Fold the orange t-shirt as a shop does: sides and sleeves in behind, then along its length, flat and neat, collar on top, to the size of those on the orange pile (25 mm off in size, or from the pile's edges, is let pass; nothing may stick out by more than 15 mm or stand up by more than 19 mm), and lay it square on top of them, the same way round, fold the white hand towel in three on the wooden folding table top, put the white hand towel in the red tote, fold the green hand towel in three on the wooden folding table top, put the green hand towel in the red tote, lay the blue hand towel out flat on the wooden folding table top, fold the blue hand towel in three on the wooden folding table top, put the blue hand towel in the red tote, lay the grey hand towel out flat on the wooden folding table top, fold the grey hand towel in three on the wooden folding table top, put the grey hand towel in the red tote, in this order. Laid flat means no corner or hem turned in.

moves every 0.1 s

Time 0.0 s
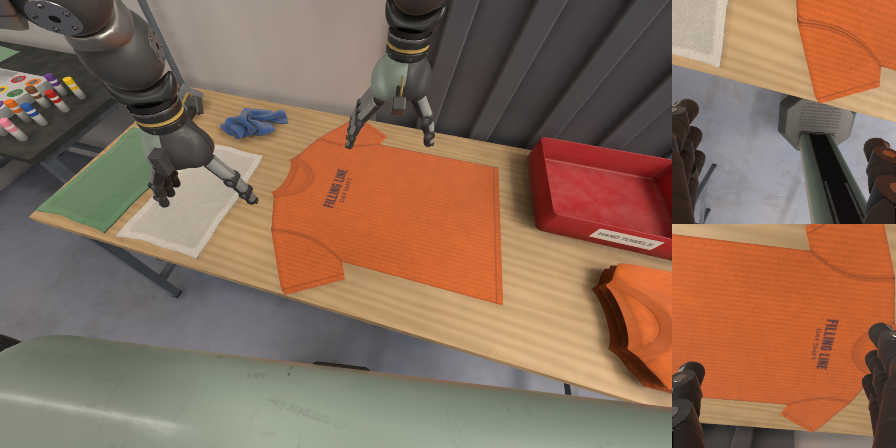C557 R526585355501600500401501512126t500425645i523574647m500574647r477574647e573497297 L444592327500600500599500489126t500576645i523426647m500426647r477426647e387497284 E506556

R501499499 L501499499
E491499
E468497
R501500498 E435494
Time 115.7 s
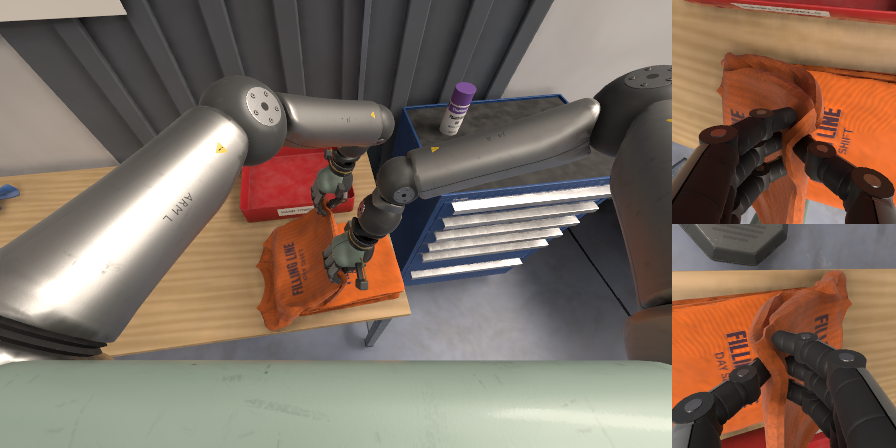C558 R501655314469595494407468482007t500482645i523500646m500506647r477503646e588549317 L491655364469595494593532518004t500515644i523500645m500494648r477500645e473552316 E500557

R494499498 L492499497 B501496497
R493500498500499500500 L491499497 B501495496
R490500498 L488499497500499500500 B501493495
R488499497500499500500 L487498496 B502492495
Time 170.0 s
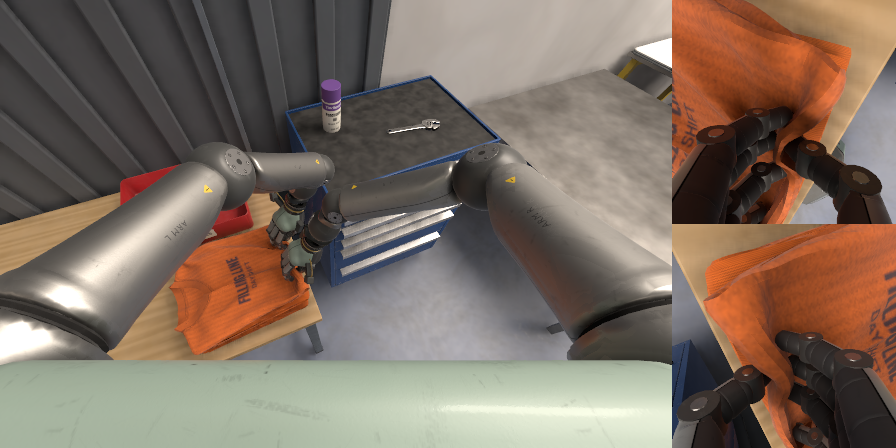C558 R469687328457589489412455483005t500486645i523503646m500508648r477503647e557577317 L457687354462590479570543557003t500508645i523497647m500488649r477502644e457575317 E500557

hold
hold
R501499499
hold
R498494497 L497494497
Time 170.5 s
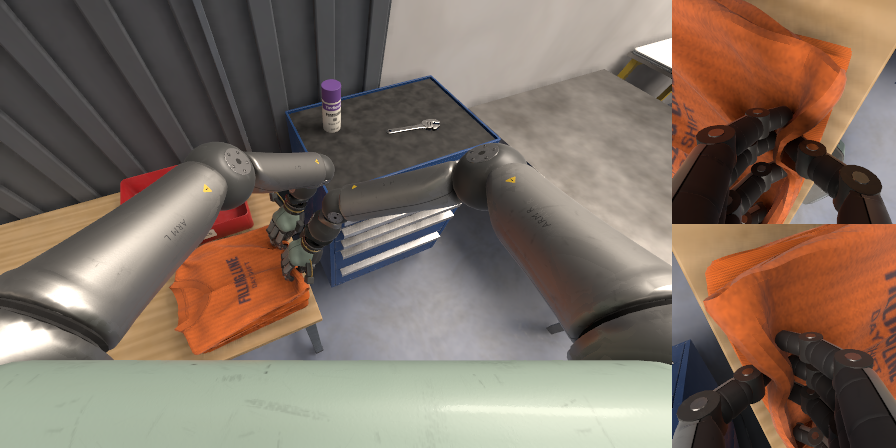C558 R469687328457589489412455483005t500486645i523503646m500508648r477503647e558577317 L457687354462590479570543557003t500508645i523497647m500488649r477502644e457575317 E500557

R493486496e495490503 L493486495
R489478494500500499500 L488478493
R486473493500499499500 L485473492500499499500
R484470492500499499500 L483469491
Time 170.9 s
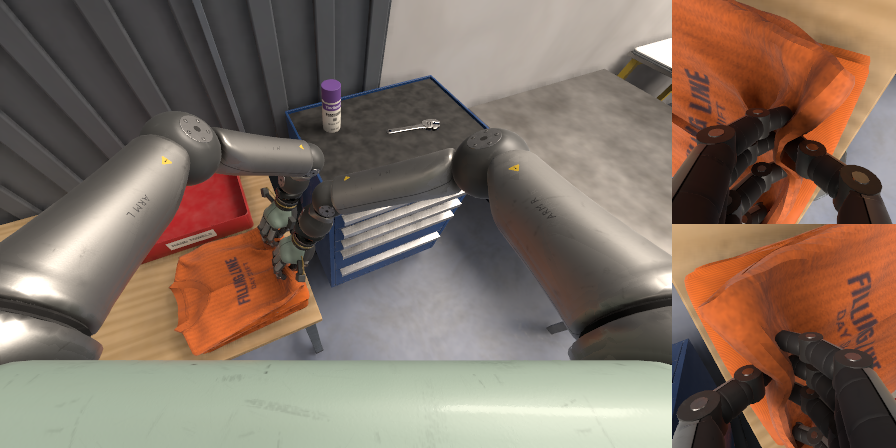C558 R464677326458590489412456483005t500486645i523503646m500509648r477502647e556571319 L452678351463591480570542557003t500508645i523497647m500488649r477502644e447566320 E500557

R483468492500499499500 L482467491500499499500
R484468492 L483467491
R484467491500499499500 L483466491500499499500
R485466492501499498500e485478503 L484466491
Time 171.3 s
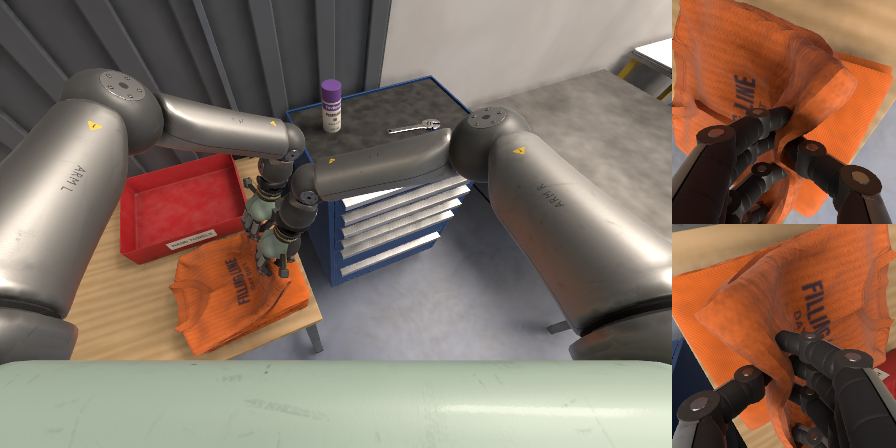C558 R457664323459591489411458481005t500486645i523503646m500509648r477502647e552564320 L444664348464591480571540558003t500508645i523497647m500488649r477502644e432553322 E500557

R485467492e486477502 L484466491500499500500
R486466492500500499500 L485465491500499499500
R487465493500500499500 L487465492e481470494
R488466492 L488466493e490467494
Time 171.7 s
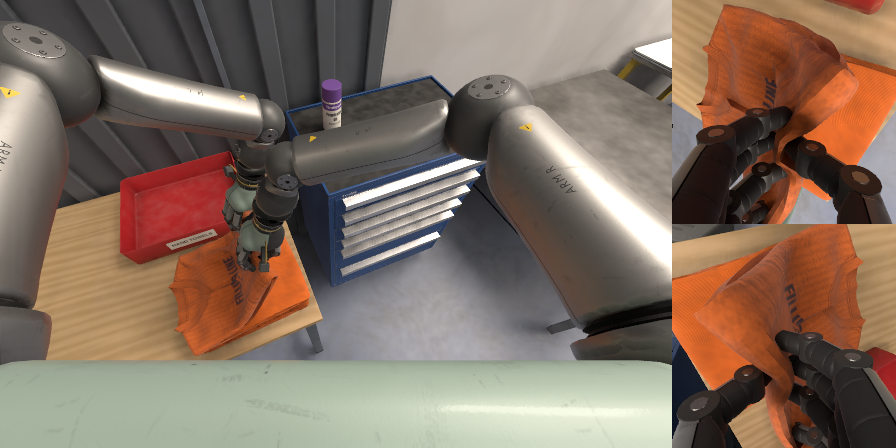C558 R450649320461592489411460481005t500486645i523503646m500509648r477502646e548554321 L438649345466592480571539559003t500508645i523497647m500488649r477502644e421540319 E500557

R489465493 L489465493500500500500e488469492
R490465493501500499500 L489464492501500499500e483474490
R489464492 L488464492e485474489
R488464492500500499500 L488464493e491469488
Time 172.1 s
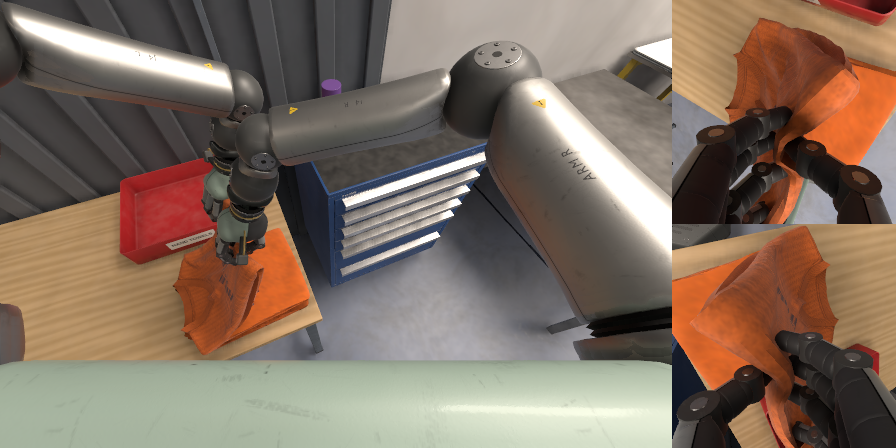C558 R445634318462592490410461480005t500486645i523503646m500509648r477502646e544545320 L433634342467592481571538559003t500508645i523497647m500488649r477502644e414527315 E500557

R489465493500500499500 L489465493500499499500e493471488
R491465494 L491464494e492474487
R493464495500500499500 L493464495500500499500e496472486
R494463495501500499500 L494463496e499471485
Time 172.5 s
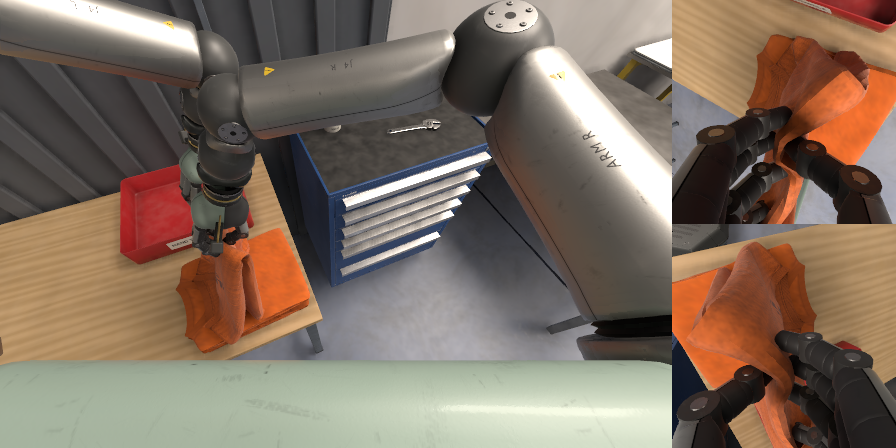C558 R441621316464593490410462480005t500486645i523502646m500509648r477502646e540536319 L429621341469593481572536560003t500508645i523497647m500488649r477502644e410513308 E500557

R496463496501500499500 L496463496e498476486
R497464496 L497464496501500499500e497480487
R497466497500500499500 L498466497e502476485
R498469497 L497469498e506477486
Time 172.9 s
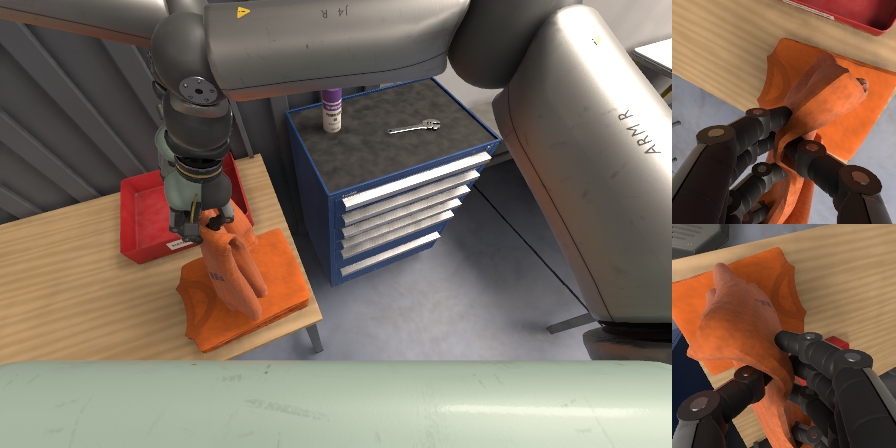C558 R439606315465593492409464480005t500486645i523502646m500509648r477502646e538527316 L427606340470594482572535560003t500508645i523497647m500488649r477502644e409502301 E500557

R499473497500500499500 L499473498e505483490
R500482498 L500482498500500500500e503491495
L501492499
R501498499
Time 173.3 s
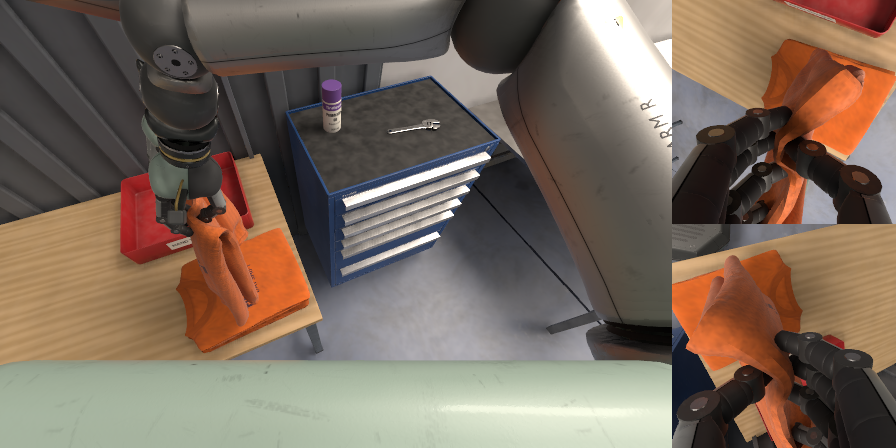C558 R438598315466594492409465480005t500486645i523502646m500509648r477502646e537522315 L426598339470594482573534560003t500508645i523497647m500488649r477502644e409497298 E500557

hold
hold
hold
hold
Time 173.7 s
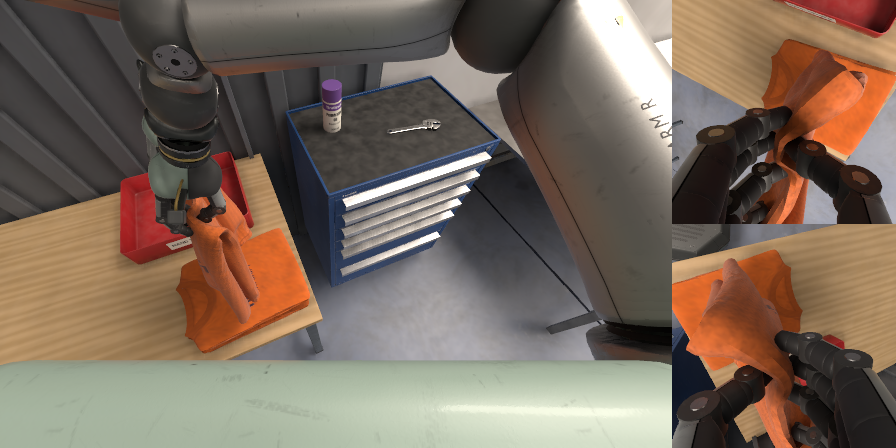C558 R438598314466594491409465480005t500486645i523502646m500509648r477502646e537522314 L426598339470594482572534560003t500508645i523497647m500488649r477502644e409497297 E500557

R503499498 L503498498
R503499498
hold
hold
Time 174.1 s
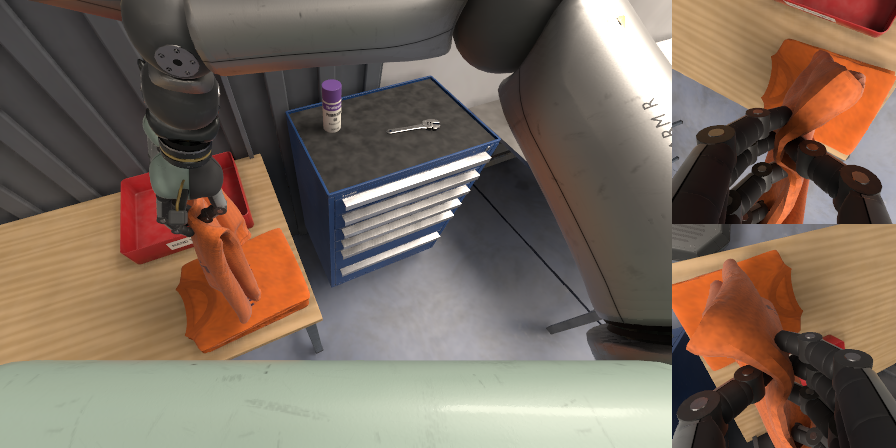C558 R439598314466594491409465480005t500486645i523502646m500509648r477502646e537522315 L427598339470594482572534560003t500508645i523497647m500488649r477502644e410497297 E500557

hold
hold
B499502500
B497508500
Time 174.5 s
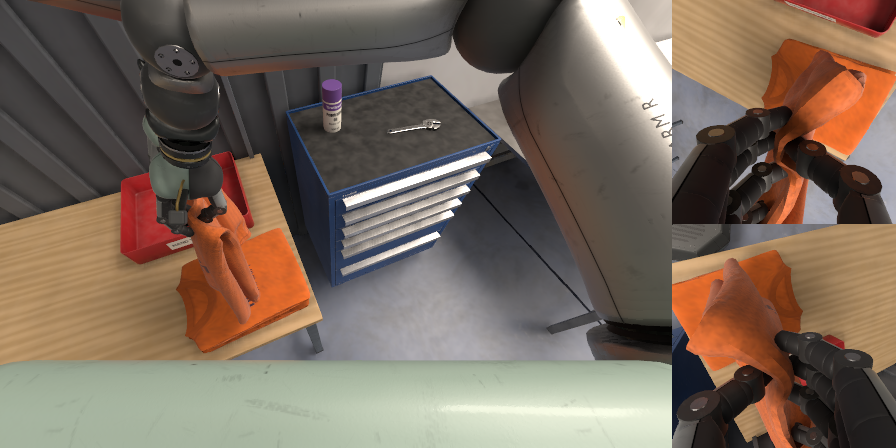C558 R438598314466594491409465480005t500486645i523502646m500509648r477502646e537522314 L427598339470594482572534560003t500508645i523497647m500488649r477502644e409497297 E500557

B495517500
B492526500
B489534500
B486542500
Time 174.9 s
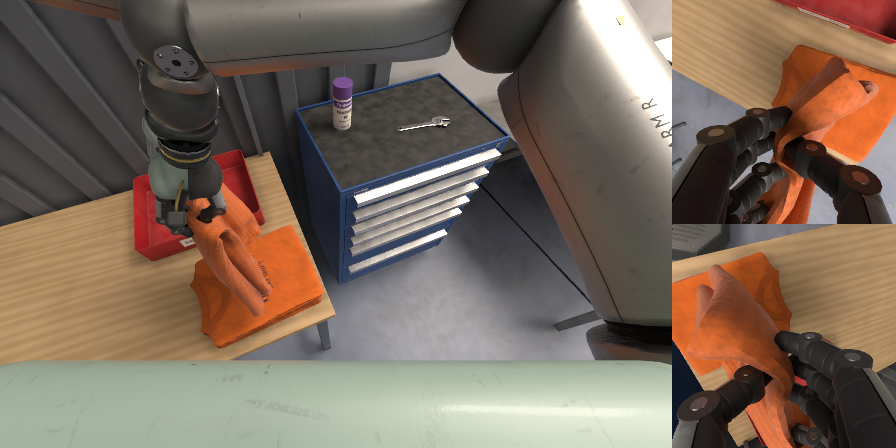C558 R438598314465593491409464480005t500486645i523502646m500509648r477502646e538522315 L426598339470594482572535560003t500508645i523497647m500488649r477502644e410497297 E500557

B484547500
B483552500
B482556500
B481558500
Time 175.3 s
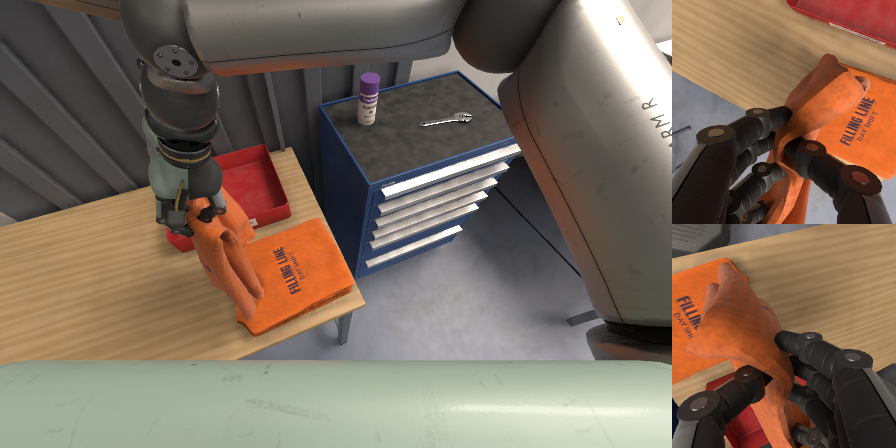C558 R438598314466594492409465480005t500486645i523502646m500509648r477502646e540522316 L426598339470594482572534560003t500508645i523497647m500488649r477502644e412497298 E500557

B480559500
B481558500
B481557500
B482554500
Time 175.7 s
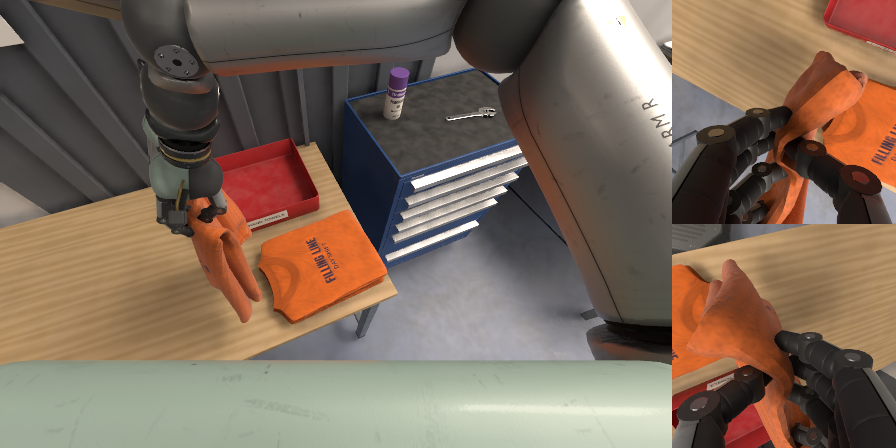C558 R439598314466594492409465480005t500486645i523502646m500509648r477502646e541522316 L427598339470594482573534560003t500508645i523497647m500488649r477502644e413497299 E500557

B484549500
B486543500
B488536500
B490529500
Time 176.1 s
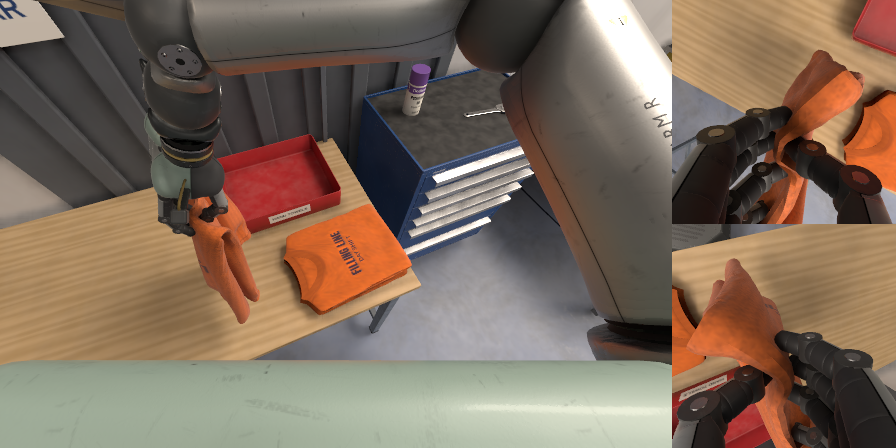C558 R439598315466594492409465480005t500486645i523502646m500509648r477502646e539522315 L427598340470594482573534560003t500508645i523497647m500488649r477502644e411497298 E500557

B493521500
B496512500
hold
hold
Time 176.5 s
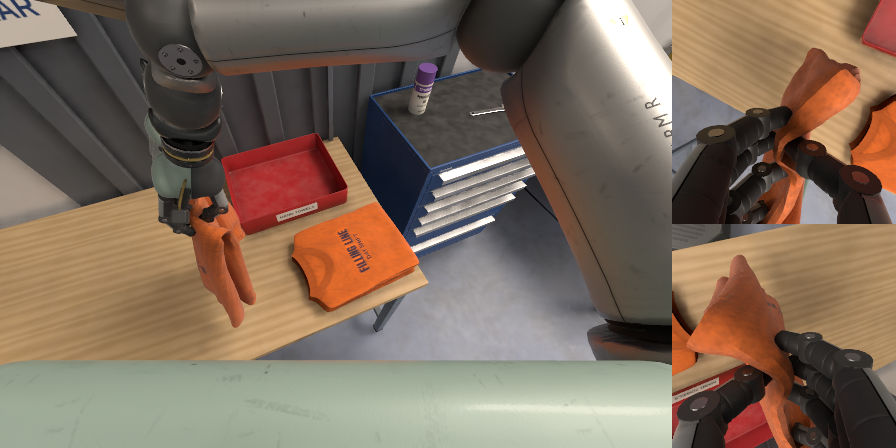C558 R439598315466594492409465480005t500486645i523502646m500509648r477502646e539522315 L428598340470594482573534560003t500508645i523497647m500488649r477502644e411497298 E500557

hold
hold
hold
hold
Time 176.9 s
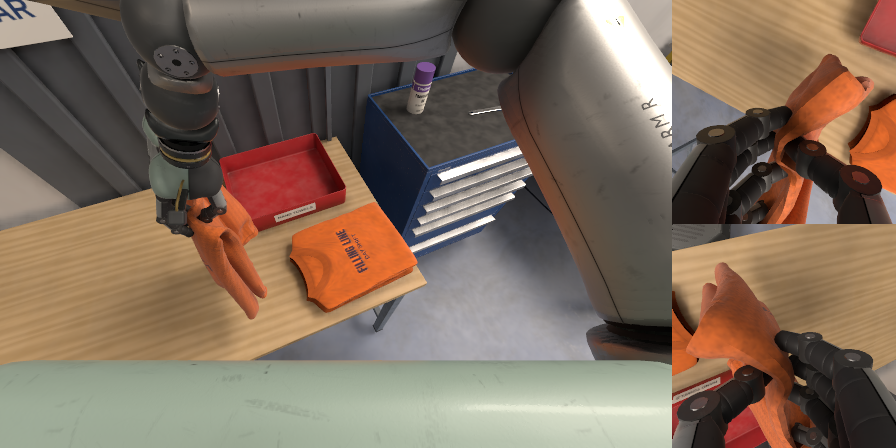C558 R438598314466594491409465480005t500486645i523502646m500509648r477502646e537522314 L426598339470594482572534560003t500508645i523497647m500488649r477502644e409497297 E500557

hold
hold
hold
R503499499 L503499499
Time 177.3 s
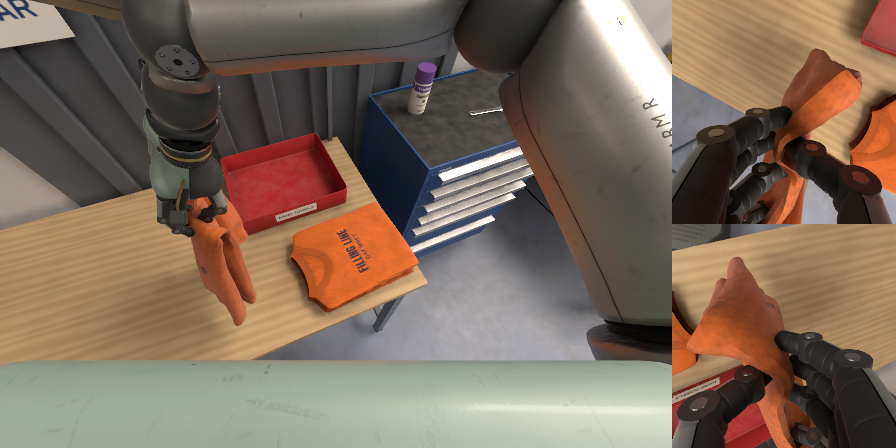C558 R439598314466594492409465480005t500486645i523502646m500509648r477502646e538522315 L427598339470594482573534560003t500508645i523497647m500488649r477502644e410497297 E500557

hold
hold
hold
hold
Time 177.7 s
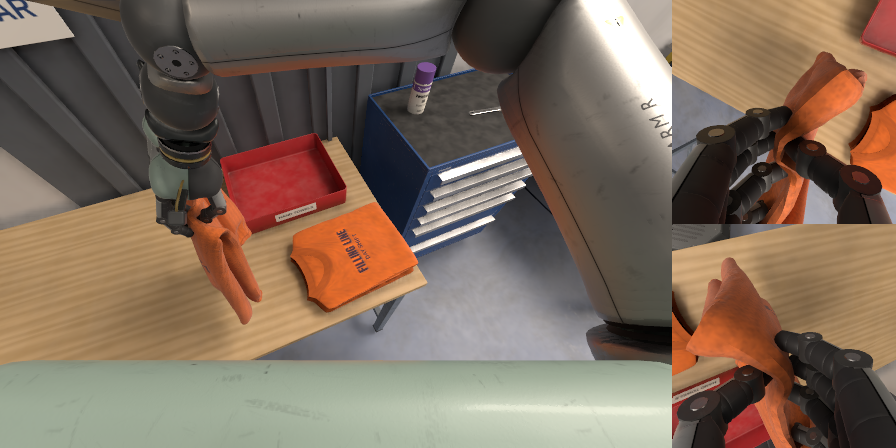C558 R438598314466594491409465480005t500486645i523502646m500509648r477502646e537522315 L426598339470594482573534560003t500508645i523497647m500488649r477502644e410497297 E500557

hold
hold
hold
hold
